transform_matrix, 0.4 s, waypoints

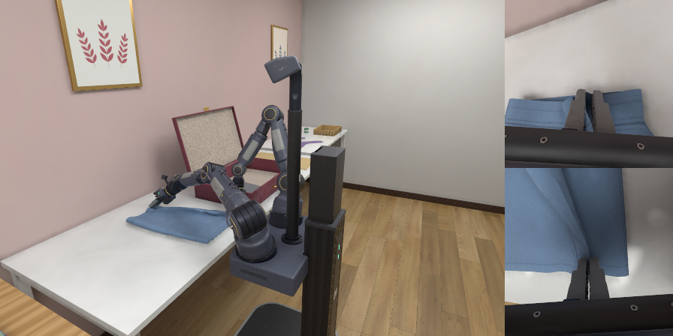R 335 -126 809, 0 26 -96, 0 -96 -26, 2. L 772 6 812, 70 34 -63, 0 -89 -47, 8. Base. Camera -434 1040 1501, 47 -83 -31, -87 -49 -2
right matrix: 1.000 0.001 -0.002 0.335 0.001 -0.965 0.263 -0.126 -0.002 -0.263 -0.965 0.809; gripper: 0.002
left matrix: 0.717 0.004 0.697 0.772 -0.322 -0.885 0.336 0.006 0.618 -0.465 -0.634 0.812; gripper: 0.008
base: 0.000 0.000 0.000

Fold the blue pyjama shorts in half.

right matrix: 1.000 0.000 -0.006 0.335 0.001 -0.991 0.137 -0.133 -0.006 -0.137 -0.990 0.809; gripper: 0.030
left matrix: 0.720 0.001 0.694 0.772 -0.241 -0.937 0.252 -0.001 0.651 -0.348 -0.674 0.813; gripper: 0.034
